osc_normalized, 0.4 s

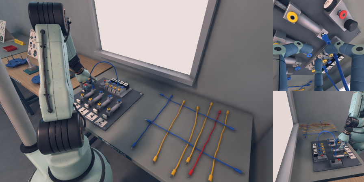R 380 385 113, 37 6 -93, 92 14 37, 30, tips 0 -23 133, 20 12 133, -20 12 132. Base. Camera -120 -369 693, 65 46 -60, 57 -82 -1

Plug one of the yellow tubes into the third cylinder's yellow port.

[-0.199, -0.543, 0.022, -0.245, 0.117, 0.123, 0.58, 0.000, 0.000, 0.000, -0.013, -0.011, -0.003, 0.010, -0.005, -0.002, 0.000, 0.000, 0.000]
